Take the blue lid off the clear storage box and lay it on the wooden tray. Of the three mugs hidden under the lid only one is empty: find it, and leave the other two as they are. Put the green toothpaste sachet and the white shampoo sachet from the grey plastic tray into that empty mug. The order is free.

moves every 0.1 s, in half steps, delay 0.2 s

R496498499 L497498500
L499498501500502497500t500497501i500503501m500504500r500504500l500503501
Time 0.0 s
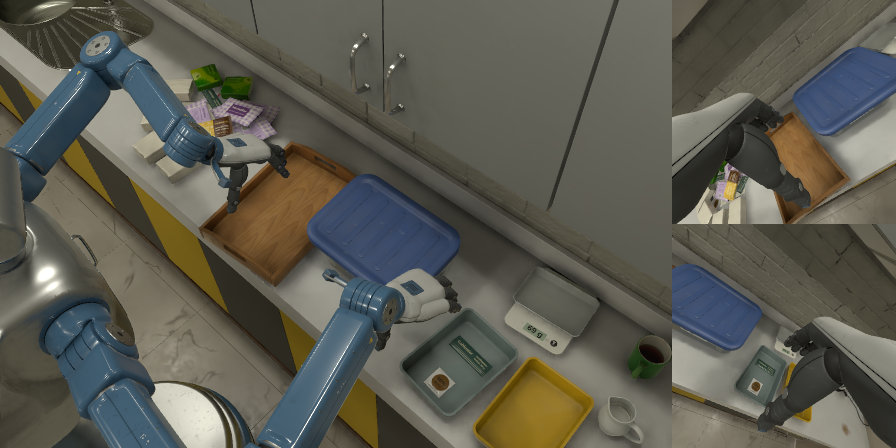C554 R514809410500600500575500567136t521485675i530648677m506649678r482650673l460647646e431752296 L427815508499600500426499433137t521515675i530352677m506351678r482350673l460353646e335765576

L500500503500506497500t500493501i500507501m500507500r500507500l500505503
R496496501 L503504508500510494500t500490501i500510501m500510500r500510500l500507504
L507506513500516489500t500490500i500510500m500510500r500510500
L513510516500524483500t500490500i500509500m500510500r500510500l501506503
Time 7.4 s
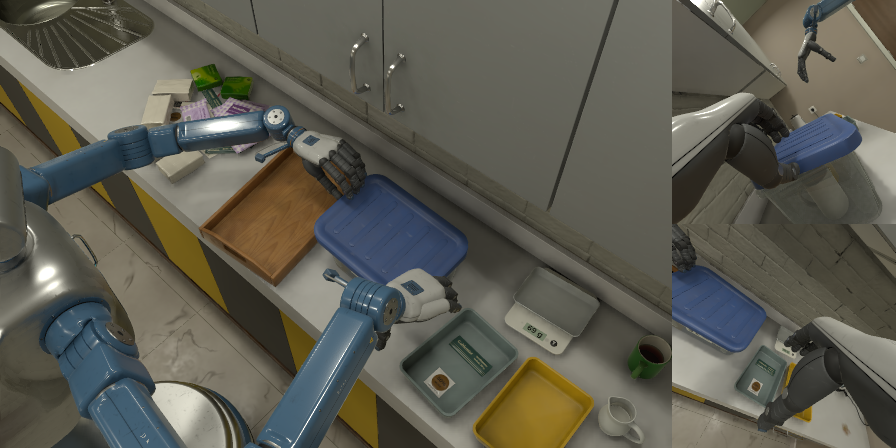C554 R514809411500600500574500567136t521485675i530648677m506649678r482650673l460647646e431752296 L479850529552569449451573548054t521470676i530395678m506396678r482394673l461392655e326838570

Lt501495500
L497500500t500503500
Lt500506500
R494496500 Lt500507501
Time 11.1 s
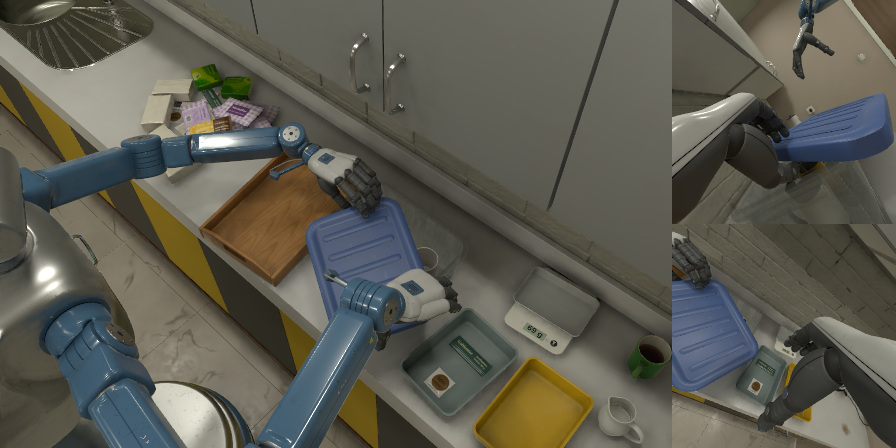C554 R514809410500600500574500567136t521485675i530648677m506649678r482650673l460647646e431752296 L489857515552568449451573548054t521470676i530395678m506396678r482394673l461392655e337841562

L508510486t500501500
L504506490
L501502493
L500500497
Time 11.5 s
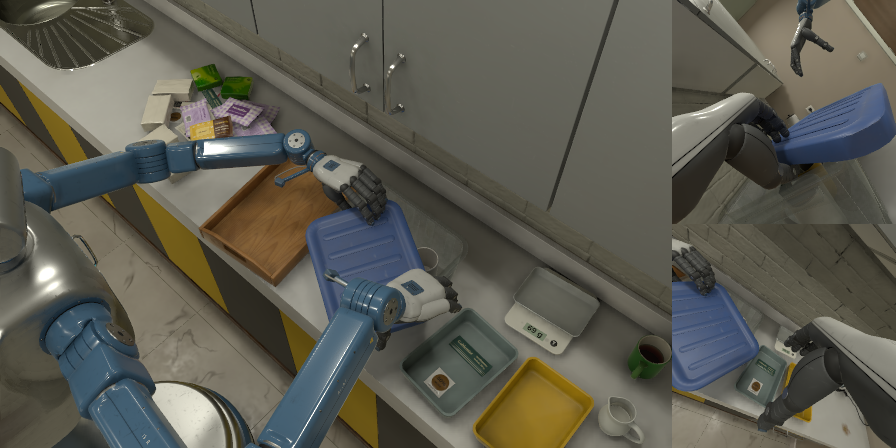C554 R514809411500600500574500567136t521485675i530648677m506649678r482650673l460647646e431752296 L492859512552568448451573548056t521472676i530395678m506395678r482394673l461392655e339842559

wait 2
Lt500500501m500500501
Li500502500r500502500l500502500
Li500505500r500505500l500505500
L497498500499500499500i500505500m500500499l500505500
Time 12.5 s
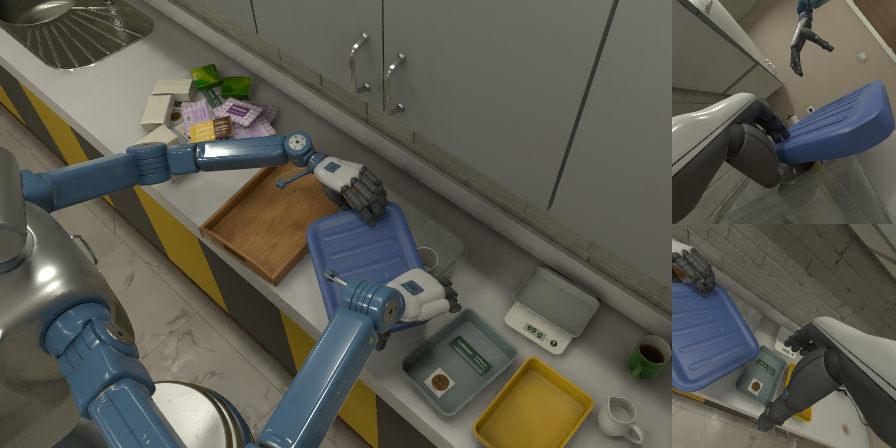C554 R514809410500600500574500567136t521485675i530648677m506649678r482650673l460647646e431752296 L492859511553567448453574547054t521473677i530401678m506395678r482400673l461399655e339843558

L496496501496500496500t503467491i499517495m500509497r501506499
L496498501496498496500t502475493i499517496m500510497r501507498
L496498501499498496500i499519495m500510498l500502500
L497498500500500497500t500484496i500521495r500504499
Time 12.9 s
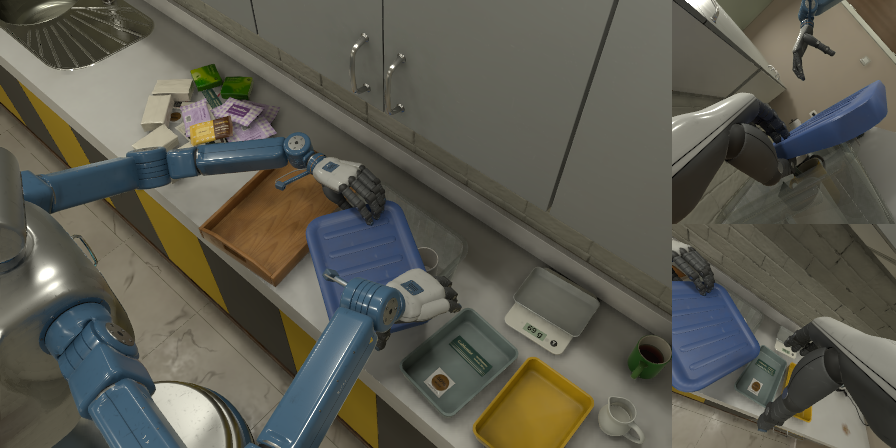C554 R514809411500600500574500567136t521485675i530648677m506649678r482650673l460647646e431752296 L492858512556562446456578544032t523453673i529401678m506399677r483403672l461400655e338847556

L496496501499500499500i500522494m501509498l500502500
L496496501499500499500l500502500
L496496501499500499500
L496496501499500499500t500484496i499521494m500509498r500505499l500502500
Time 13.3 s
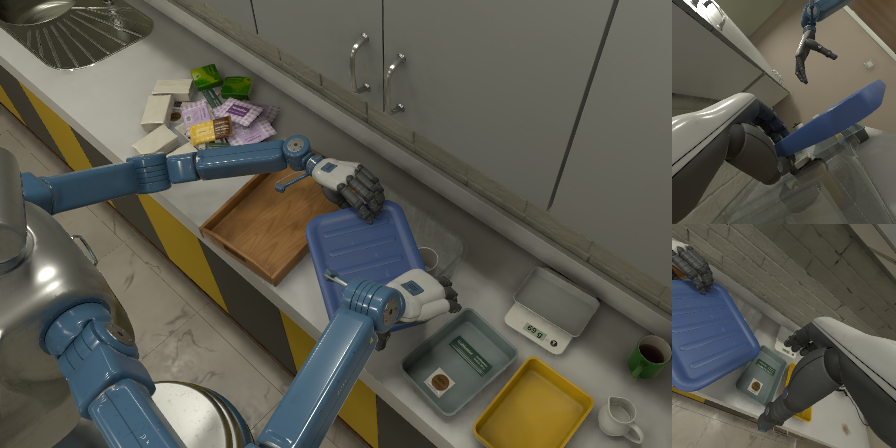C554 R514809410500600500574500567136t521485675i530648677m506649678r482650673l460647646e431752296 L492858512559559444459581542029t523452672i530403678m506401677r483403672l461402655e338850554

L496496501499500499500e508496497
L494496500500500497500
L496496501500500497500i499521494m500509497r500505499l500502500
L496496501499500499500
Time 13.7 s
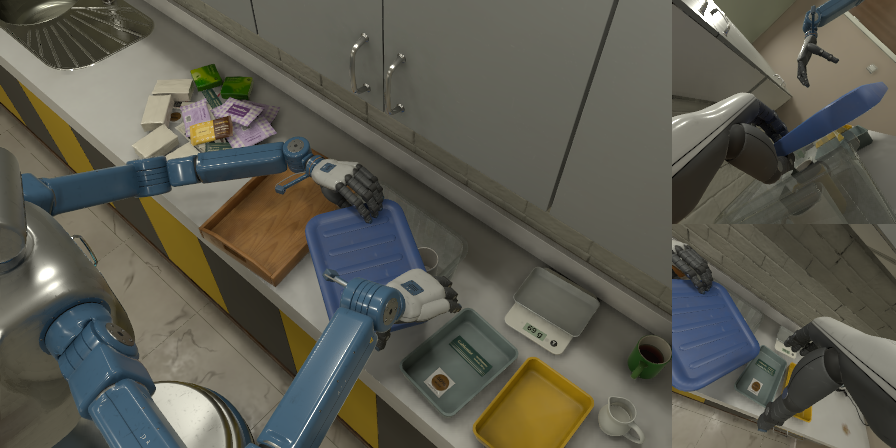C554 R514809410500600500574500567136t521485675i530648677m506649678r482650673l460647646e431752296 L492857512561555443462583540025t522450672i530405678m506403677r483405672l460404655e338852553

L496494501499500499500
L494494503497498497500t501485497i499520494r500505499
L494492500496498493500
L492488497494498492500i500520494m500507498r500505499l501502500
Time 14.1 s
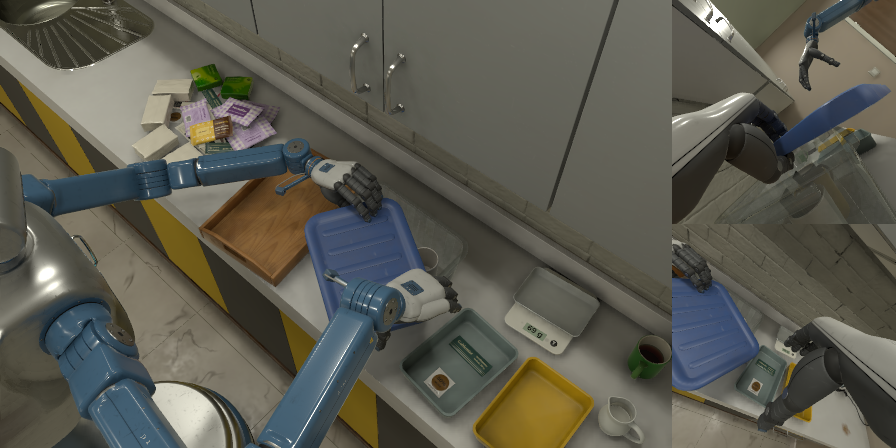C554 R514809410500600500574500567136t521485675i530648677m506649678r482650673l460647646e431752296 L492856512563551441465586538021t521449672i529407677m506406676r483406672l460406655e338854551

L492482497494496489500
L490478496493494487500t501487496i499520494m500507498r500506499l500503500
L490472490490494484500m500506499
L490466487489494483500t502489497m500505499r500506498l500502500
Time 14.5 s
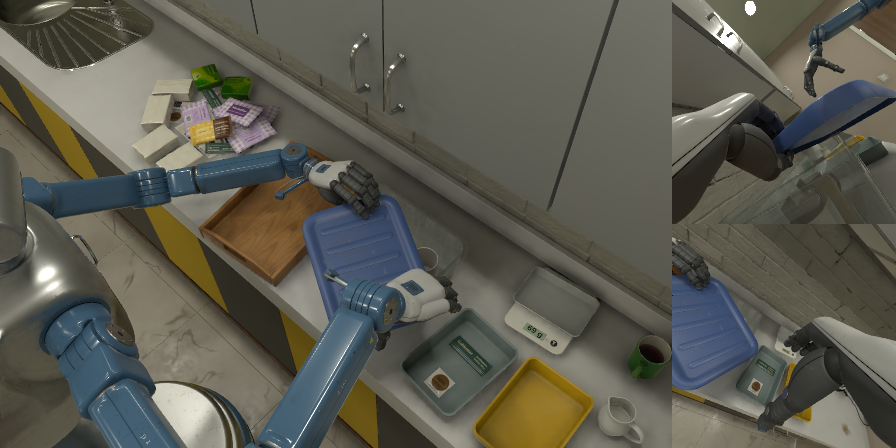C554 R514809410500600500574500567136t521485675i530648677m506649678r482650673l460647646e431752296 L491853511569541440473591532012t521444672i530413677m506410675r482409672l461408655e336860547

L493458484487494479500i500515495m500504499r501506498l500502500e506526463
L494448480486496477500t501492499i500513496m500503500l500503500
L496440476486496477500t502491498i500511496m500502500r500506498l500502500
L496432476486496477500t502488496i499509497m500502500
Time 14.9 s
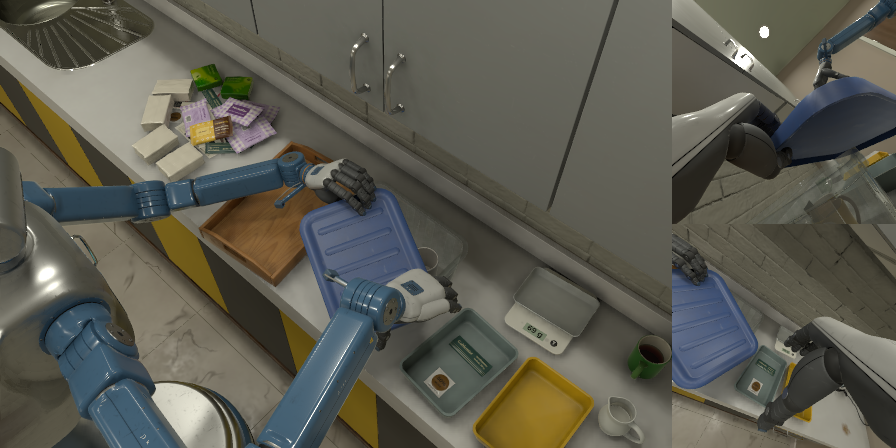C554 R514809410500600500574500567136t521485675i530648677m506649678r482650673l460647646e431752296 L490844508576524440487597522002t521442672i529423674m506416674r483413671l461410655e335867539

L494426475487496479500t502487496i499510497m500503500r500505499l500503499e521514456
L494422475489494480500e521508465
L494428480492494486500t502487496i500513495m500502500r501505499
L493434484493496490500t502486496i500514495m500503500l500502500
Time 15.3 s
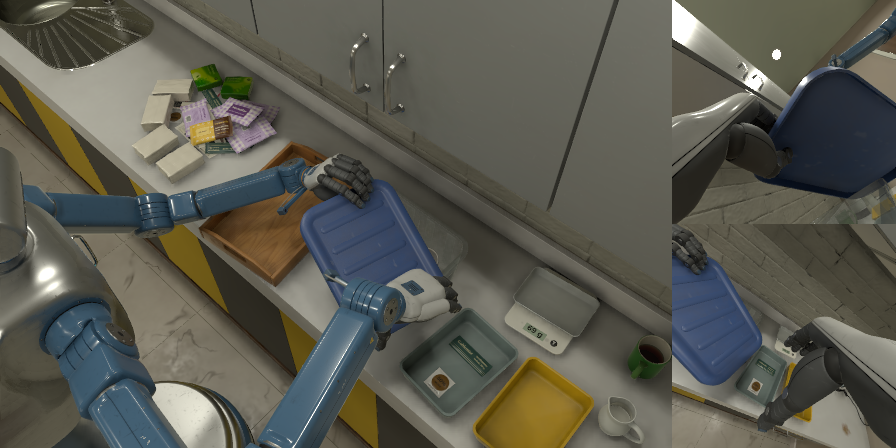C554 R514809410500600500574500567136t521485675i530648677m506649678r482650673l460647646e431752296 L491829503581508441501599514000t521441673i529422676m506419675r482416671l461411655e338870531

L496452490r500505499
L496470493496498496500t501485495i499515494
L496484499t501484494i499516494m500503499r500506498l500503499
L496492499r501507498
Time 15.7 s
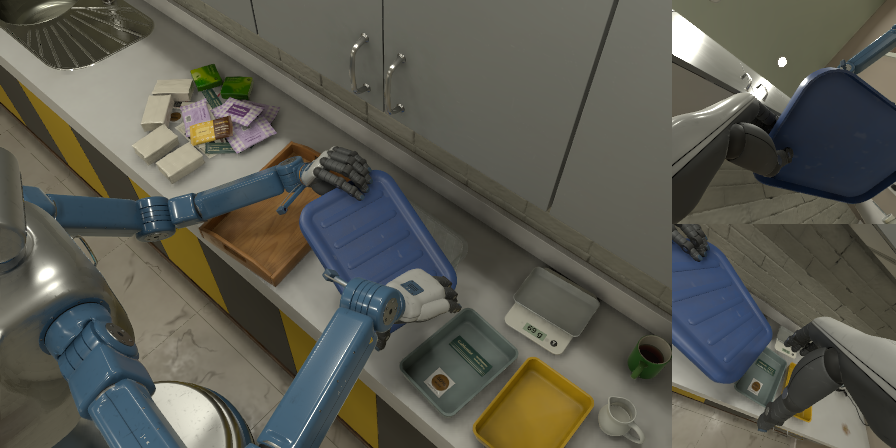C554 R514809410500600500574500567136t521485675i530648677m506649678r482650673l460647646e431752296 L490818501582503443505599512000t522442673i530422676m506421675r482416671l461411655e339871529

hold
hold
Lt501483494m501503499r501506498
hold
L494496500
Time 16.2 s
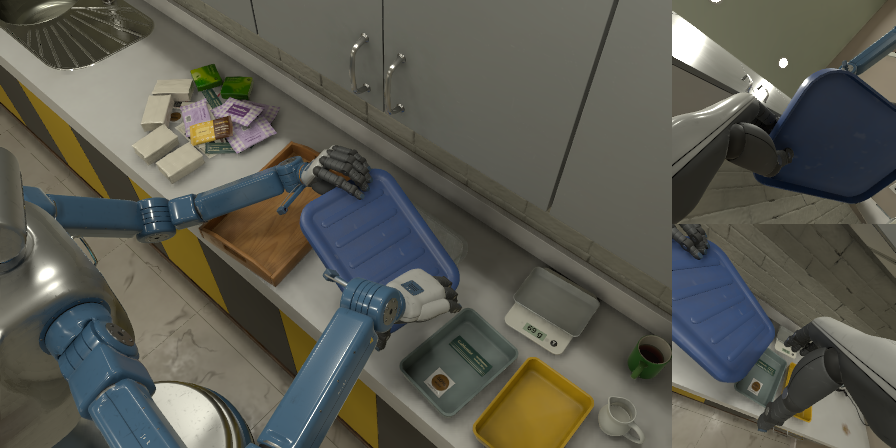C554 R514809410500600500574500567136t521485675i530648677m506649678r482650673l460647646e431752296 L490818500582502443505599512000t522442674i530423677m506422675r483418672l462413654e339871528

hold
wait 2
L486500503497496497500
L475502508497492497500
L456510516499484499500e455534497
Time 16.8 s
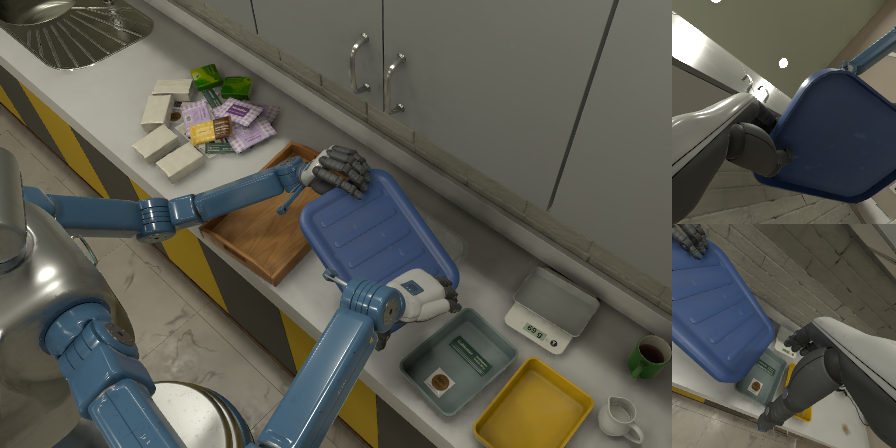C554 R514809410500600500574500567136t521485675i530648677m506649678r482650673l460647646e431752296 L490818501583502444506599512000t522442674i530423677m507422675r483418672l462413654e338872528

L441514523499478499500
L421522531497470497500t501484495m500504498r500506497
L411522535499464496500
L409522534499462496500e404562452
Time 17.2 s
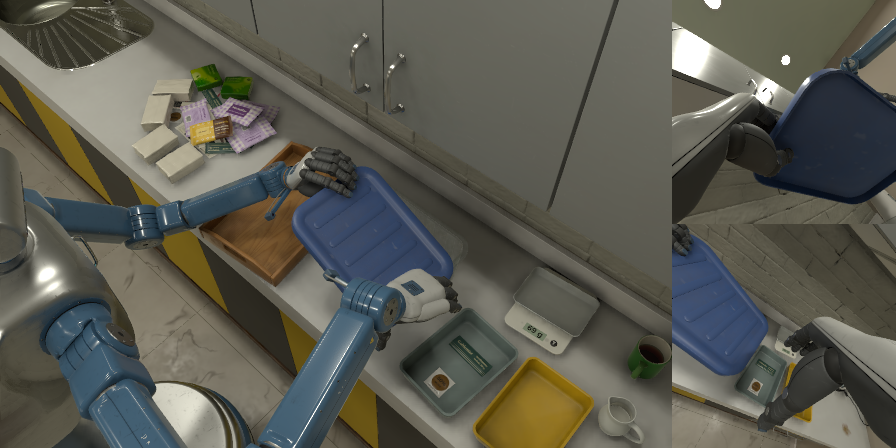C554 R514809411500600500574500567136t521485675i530648677m506649678r482650673l460647646e431752296 L479821506591502458504599512000t522442674i530423677m506422675r483418671l461413654e323882526

L412518531499464496500e409554446
L415512528499464496500e421550432
L419506524499462496500e429546418
L422502524497462497500e438540412
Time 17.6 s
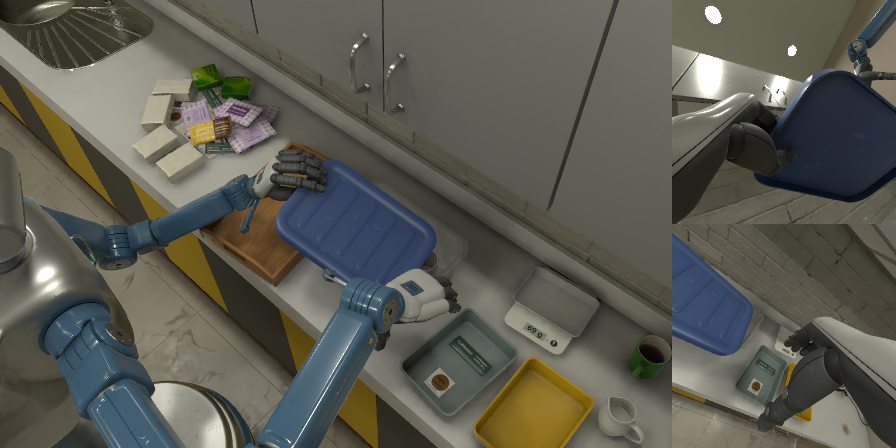C554 R514809410500600500574500567136t521485675i530648677m506649678r482650673l460647646e432752296 L461826514599501484501599514000t522442674i530423677m506422675r483418671l461413654e301894517

L424498523499462499500e446534404
L428496521499462499500
L432492520499462499500
L438490517500462500500t501484494m500504497
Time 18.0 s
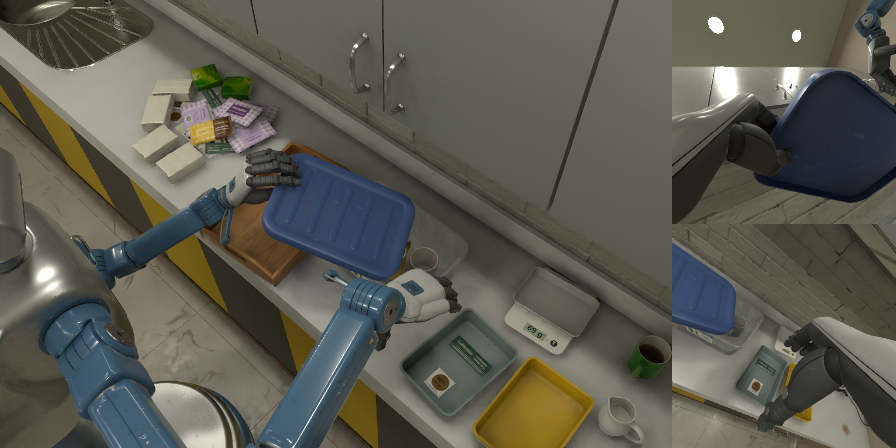C554 R514809410500600500574500567136t521485675i530648677m506649678r482650673l460647646e432753296 L445826521599501512497599514000t522442674i530423677m506422675r483418671l461413654e287901500

L441486517499460501500
L443484517499460501500
L448482516500460503500
L452480514499462504500
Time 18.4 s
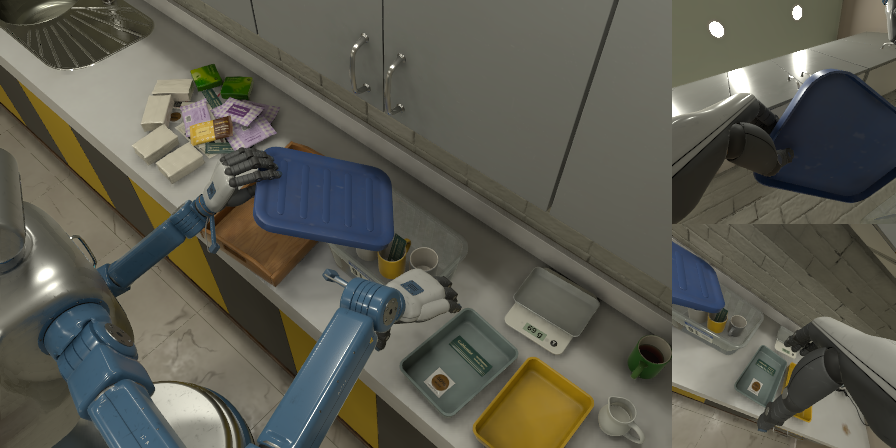C554 R514809410500600500574500567136t521485675i530648677m506649678r482650673l460647646e432753296 L432824526592504539491599512000t522442674i530423677m506422674r483418671l461413654e281904480

L456478516497462506500e514494421
L460474517497462506500e518494445
L463474517497462506500e521496470
L467476518497462506500m500505497r501505498e524498490
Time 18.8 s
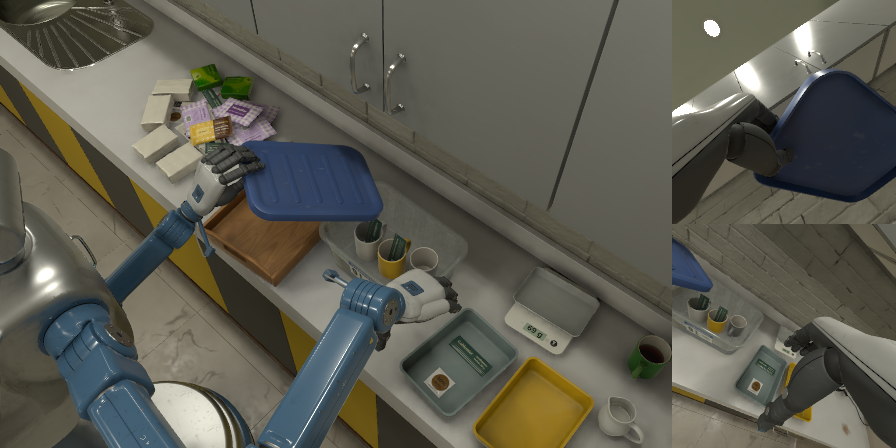C554 R514809410500600500574500567136t521485675i530648677m506649678r482650673l460647646e432753296 L422821531577509563483598507000t522442674i530423677m506422674r483418671l461413654e281903467

L469480520497462506500e528500503
L473492521494464506500e528500503
L476508521494464506500e525500506
L482532521496466504500e511500523
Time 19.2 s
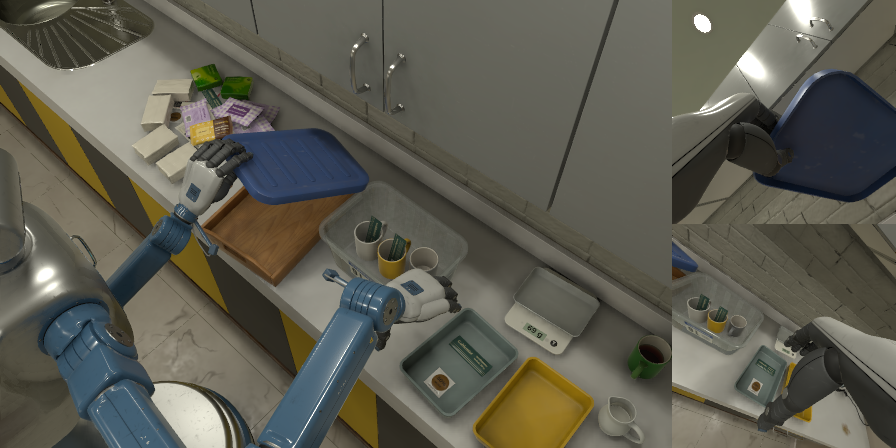C554 R514809410500600500574500567136t521485675i530648677m506649678r482650673l460647646e432753296 L415818536557515581476597499000t522442674i530423677m506422674r483418671l461413654e284903467

L483554520496468504500e497504545
L487564518496472504500e492504565
L492564517497478503500e493502572
L496550513497486503500e496500555
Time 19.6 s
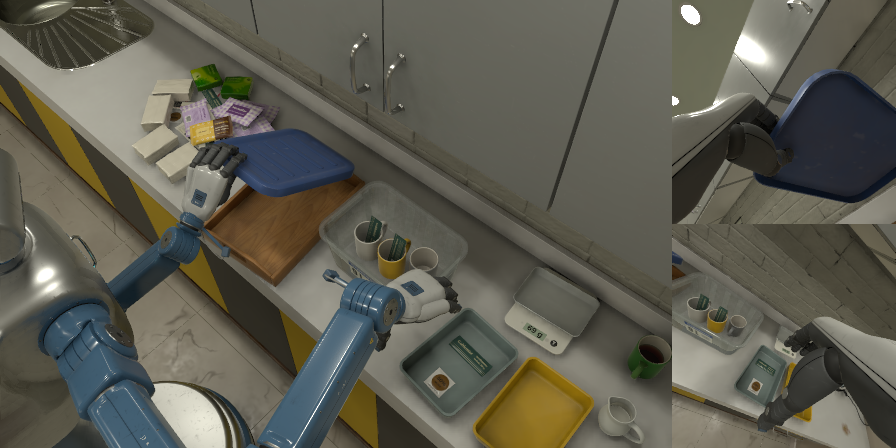C554 R514809410500600500574500567136t521485675i530648677m506649678r482650673l460647646e432753296 L410828541536520591474596490000t522442674i530423677m506422674r483418671l461413654e284904475

L497532508499490501500e501500535
L499514501e506500514
Lm500506496e504500504
L497496500
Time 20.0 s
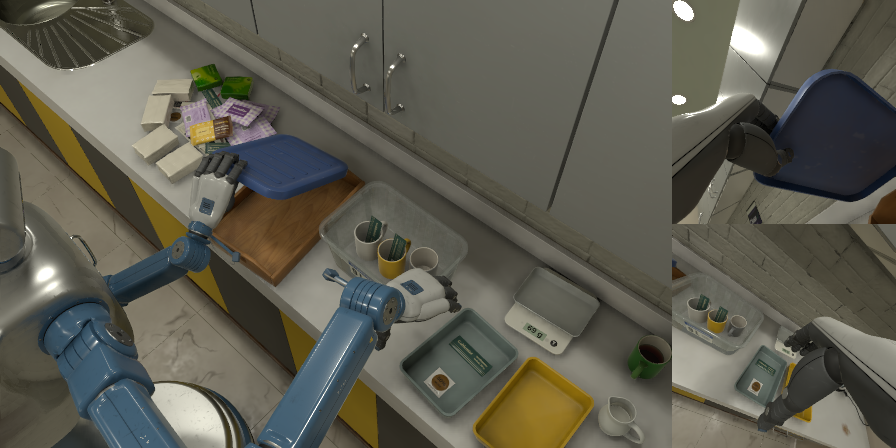C554 R514809411500600500574500567136t521485675i530648677m506649678r482650673l460647646e432753296 L409837543529521593473595487000t522442674i530423677m506422674r483418671l461413654e283904484

hold
hold
L497498500501500499500
L497500500
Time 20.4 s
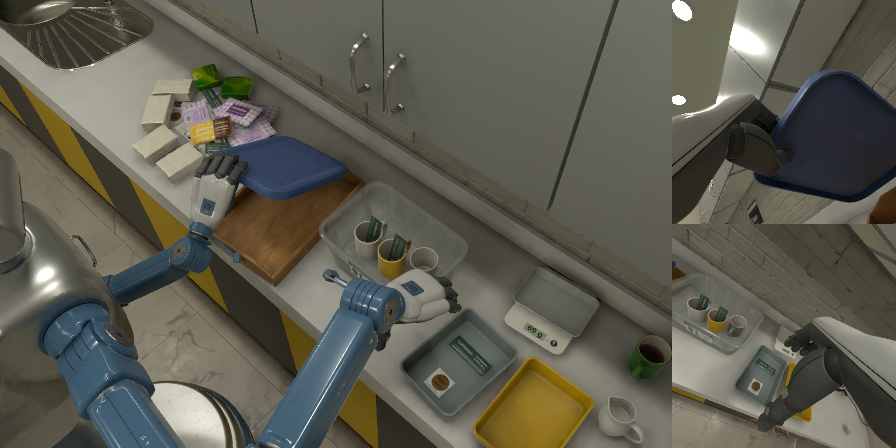C554 R514809410500600500574500567136t521485675i530648677m506649678r482650673l460647646e432752296 L409836543528522593473595486000t522442674i530423677m506422674r483418671l461413654e283903483

L497506500e499500524
L497514500504502499500e492498545
L499524499e487496561
L497538497e484492566
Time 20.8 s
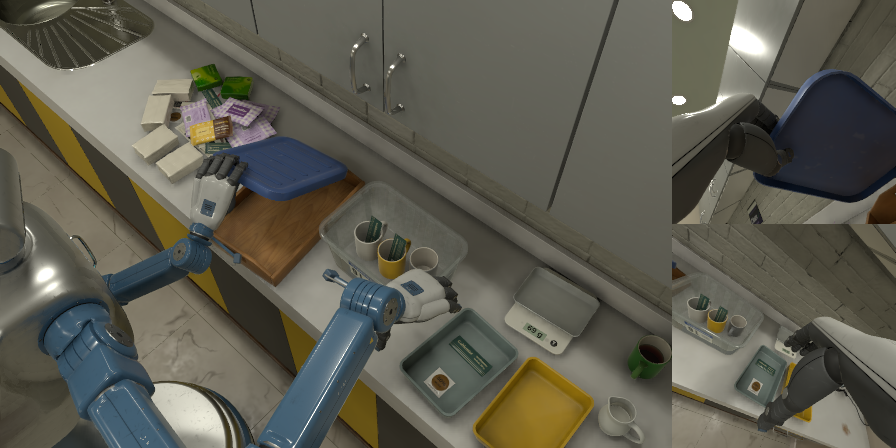C554 R514809410500600500574500567136t521485675i530648677m506649678r482650673l460647646e432753296 L409838543529520594473595488000t522442674i530423677m506422674r483418671l461413654e281903488

L497548497504500499500e482492558
L497552497506502500500e479494533
L499552499e482498513
L499546499503502500500e487498507
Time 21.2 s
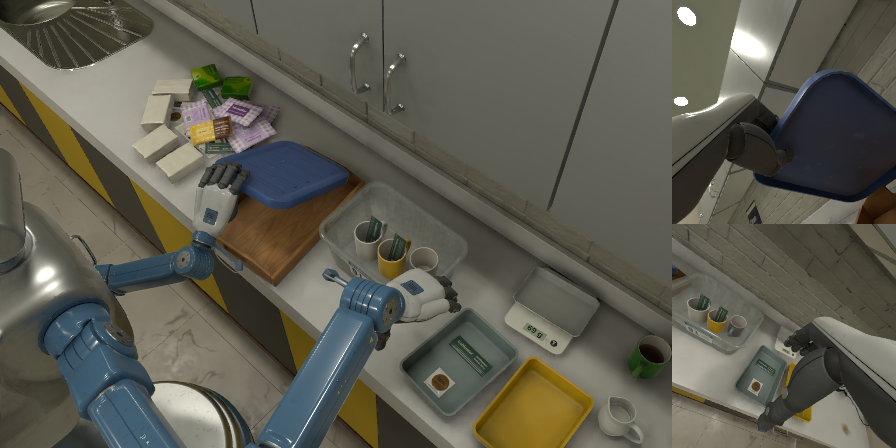C554 R514809411500600500574500567136t521485675i530648677m506649678r482650673l460647646e432753296 L409848542530518594473596491000t522442674i530423677m506422674r483418671l461413654e276902499

L499540496e492500506
L497534497503500497500
L496524499m501507496l501501500
L496514501
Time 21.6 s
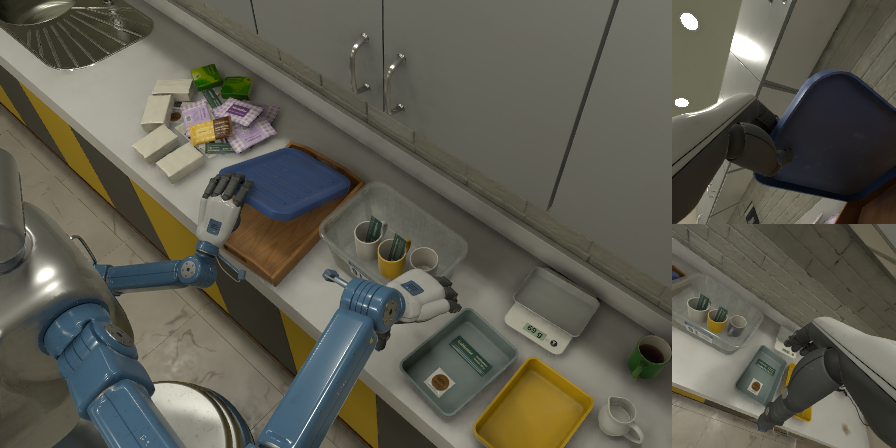C554 R514809410500600500574500567136t521485675i530648677m506649678r482650673l460647646e432753296 L410857542531516594473596493000t522443674i530423677m506422674r483418671l461413654e273902500

L497506500501500499500
L497502500
hold
hold
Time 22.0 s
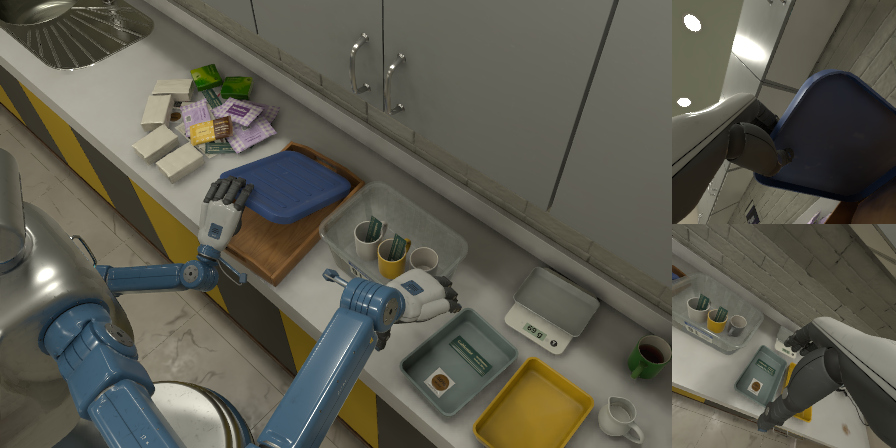C554 R514809410500600500574500567136t521485675i530648677m506649678r482650673l460647646e432753296 L410860542531515594473596493000t522442674i530423677m506422674r483418671l462414654e272902500

L496498496496500499500t500488496i499511496m500505497r500503499
L493498493490500496500t500496499i499504499m500502499r500501500
L492500492484498496500t500501500i500500499m500499500r500499500l500499500
L490506493479498499500i500499500
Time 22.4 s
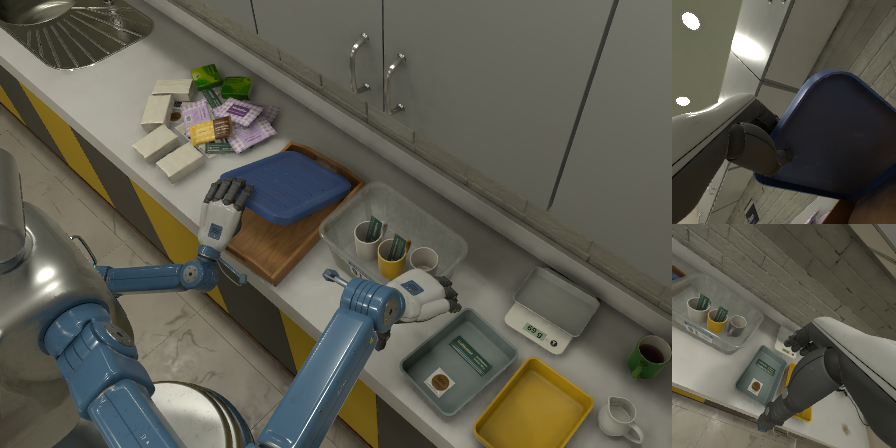C554 R514809411500600500574500567136t521485675i530648677m506649678r482650673l460647646e432753296 L409860541531518593474596490000t522443674i530423677m506422674r483418671l462414654e273902498

L489510494477498500500m500499500r500499500l500498500e510504467
L490510496477498500500t500500499i500499500m500499500r500499500l500498500e513500490
L490508499479498499500t500502500i500497500m500497500r500497500l500496500e516498507
L492510500477498500500t500508500i500491500m500491501r500492500l500493500e517500500
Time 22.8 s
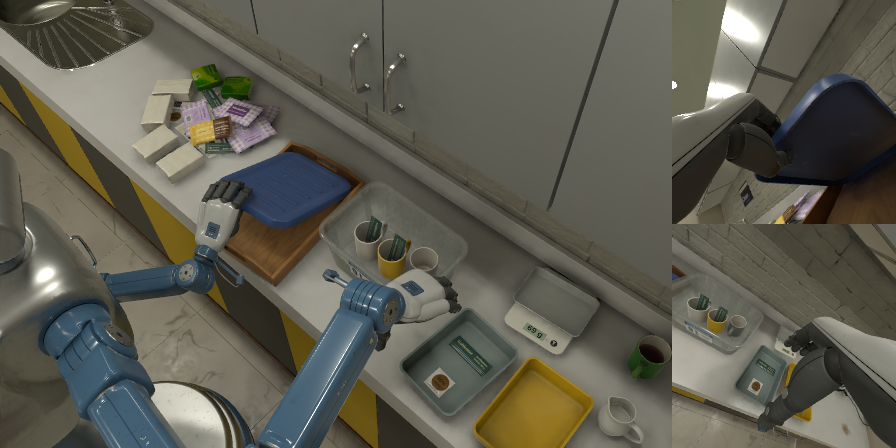C554 R514809410500600500574500567136t521485675i530648677m506649678r482650673l460647646e432753296 L408863540529533590474593474003t522445675i530422677m506421674r483417671l462412654e274903493

L490512501477496500500t500515501i500487500m500487502r500489501l499490501e518500501
L489510500476496501500t500520501i500486501m500485503r499487501l499489501e521498510
L490510501476496501500t500522501i500487501m500486502r499487501l499489500e520500506
L492510503476496501500t500521500i500488500m500487501r500488501l500489500e521500507
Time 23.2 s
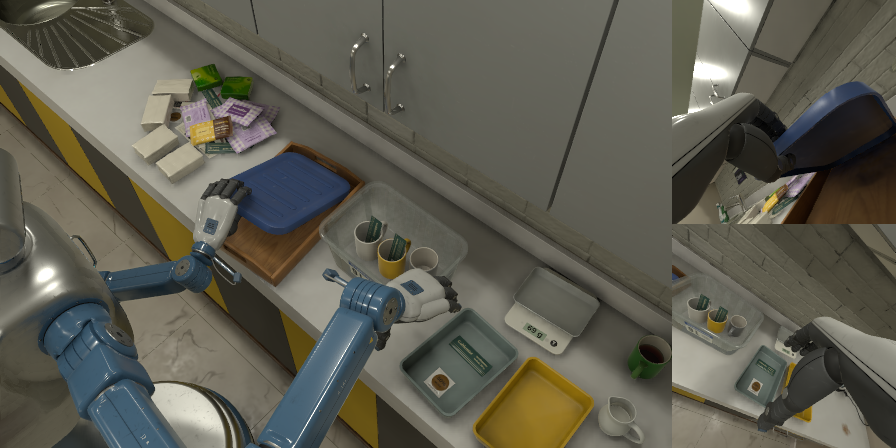C554 R514809410500600500574500567136t521485675i530648677m506649678r482650673l460647646e432753296 L406867539528547584475588459033t522461676i530408677m506407676r483405672l461401655e276903495

L490512504477496500500t500518499i500488500m500488500r500489500l500489500e524498516
L490512504477496500500t500516499i500489500m500488500r500489500l500490500e523498508
L490514504476494501500t500514499i499489500m500489500r500489500l501492500e524496510
L492514506477494503500t500512499i499489500m500489500r500489500l501493500e527494518
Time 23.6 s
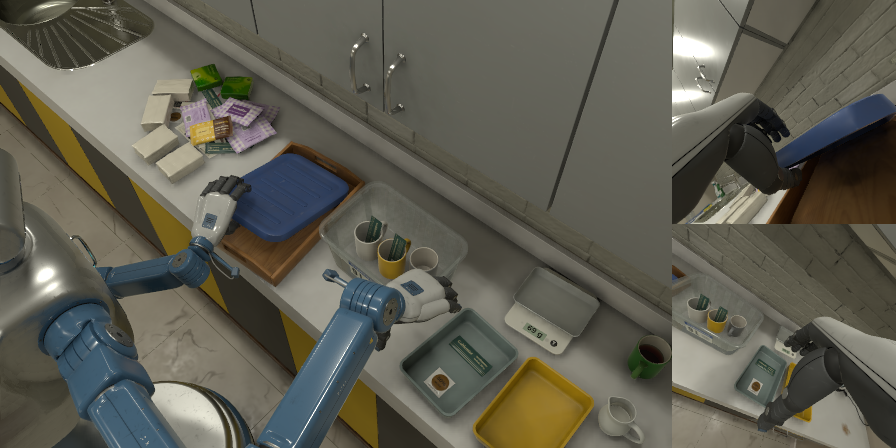C554 R514809410500600500574500567136t521485675i530648677m506649678r482650673l460647646e432753296 L405871540525561575476579444075t522487675i530392678m506390677r482389673l461386655e279903497

L492514508477494503500t500510499i500489500m500489500r500490500l501492500e524498510
L490516510476496504500t500508499i500490500m500489500r500490500l499488498
L492516508476498504500t500508500i500490500m500490500r500490500l499488497
L493518507476498507500t500507500i500490500m500490500r500489500l499490496
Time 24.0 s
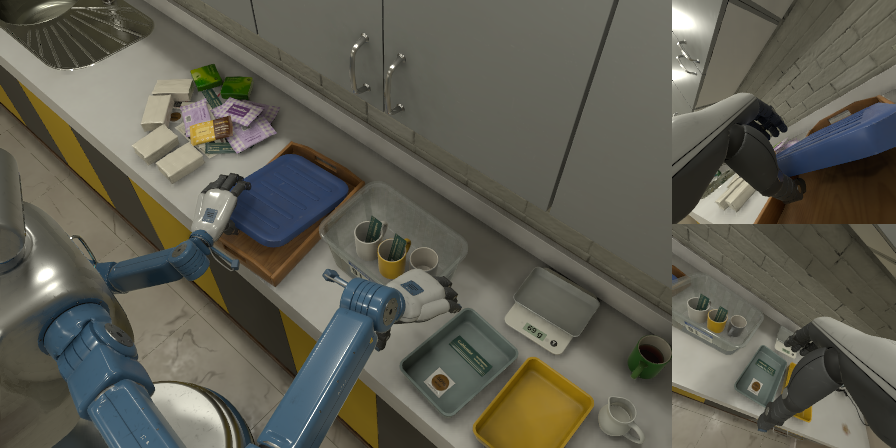C554 R514809410500600500574500567136t521485675i530648677m506649678r482650673l460647646e432753296 L403875541521573565477568431104t522502674i530378678m506375677r482375673l461374655e283902498

L493518510477498508500t500506501i500489500m500490500r500489500l500492497
L494518511476500507500t500507500i500489500m500489500r500490500l500492496
L494522508476500507500t500508500i500491500m500490500r500491500l500493497
L493524504476500507500m500495500r500495500
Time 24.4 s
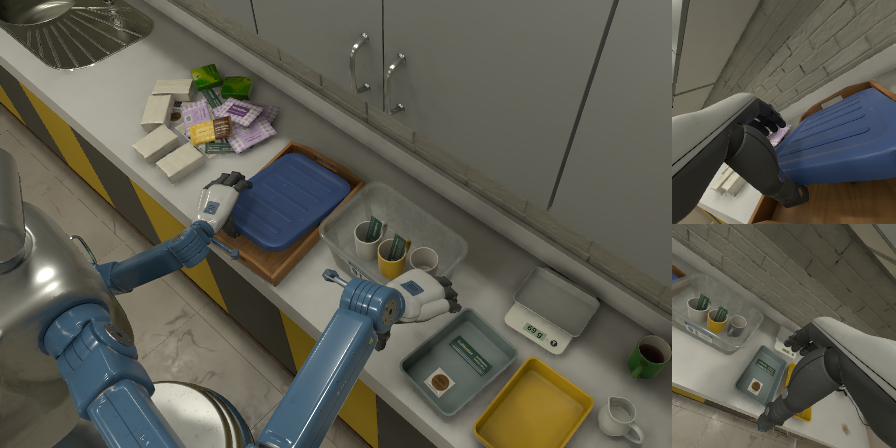C554 R514809410500600500574500567136t521485675i530648677m506649678r482650673l460647646e432753296 L402880542517584551474554420128t522512675i530363678m506362678r482361673l460361650e286902495

L494526503477500508500t500500501i500498500m500499500r500499500l499496498
L494524503479500507500t500496502m500501500
L493518499480500506500t500493502
L490510496483500506500t500494501
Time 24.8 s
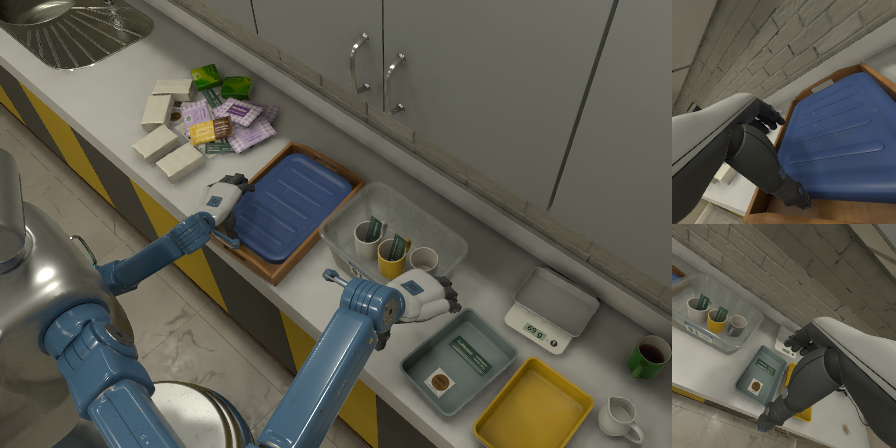C554 R514809410500600500574500567136t521485675i530648677m506649678r482650673l460647646e432753296 L401887542512593536471537412137t521516675i530358678m506357678r482357673l461359649e290902492

L489506497484500504500t500495501
L492504497486500503500l500498499
L494496500492500503500
L497486500
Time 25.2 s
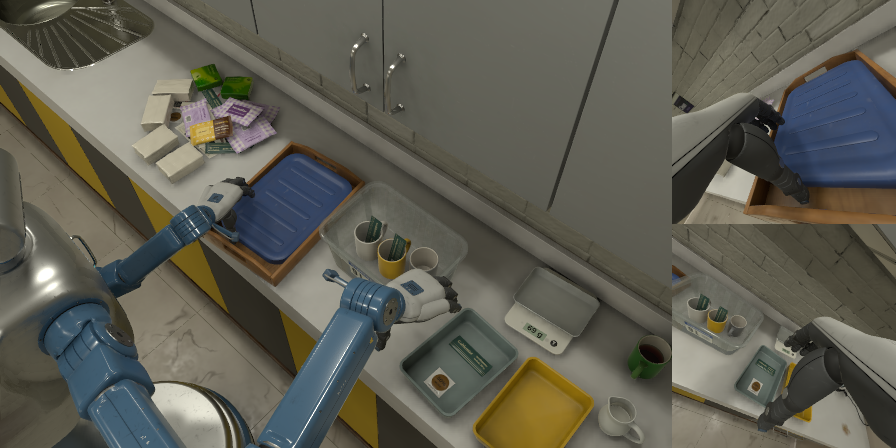C554 R514809410500600500574500567136t521485675i530648677m506649678r482650673l460647646e432753296 L400889541509597524470525408131t521509677i530358678m506357678r482357673l461359649e293902490

L497474500
L496462499
L496446499
L496432499
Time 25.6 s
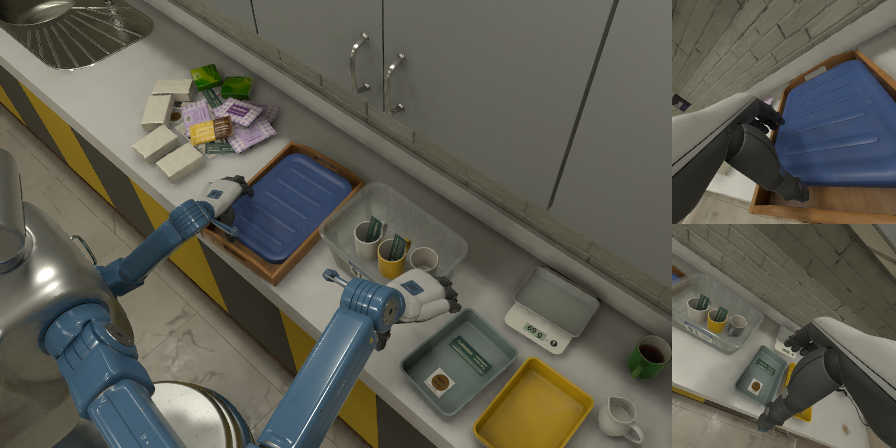C554 R514809410500600500574500567136t521485675i530648677m506649678r482650673l460647646e432753296 L399884541508597523470524408130t521509677i530358678m506357678r482357673l461358648e296901491

L493420499e559482528
L492416497e562476545
L489420497e562474542
L489428497e561478518
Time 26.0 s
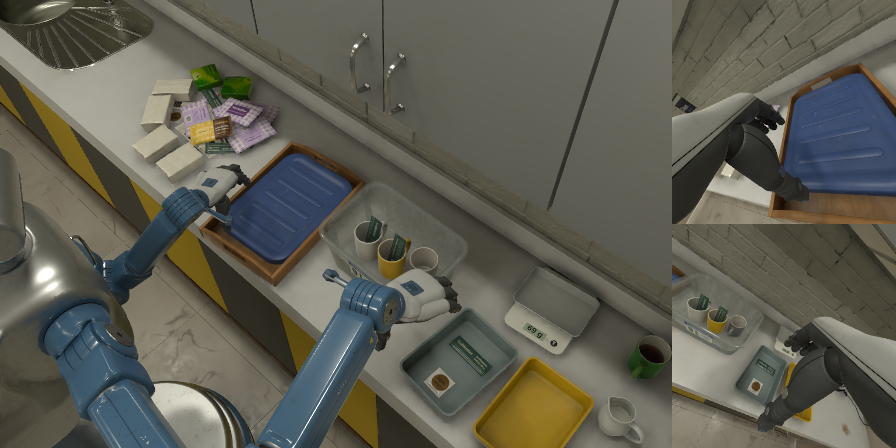C554 R514809410500600500574500567136t521485675i530648677m506649678r482650673l460647646e432753296 L399869540508597523470525408130t521509677i530358678m506357678r482357673l461358648e307898497

L492448497e551484492
L493466496e538490479
L493484499e521494484
hold
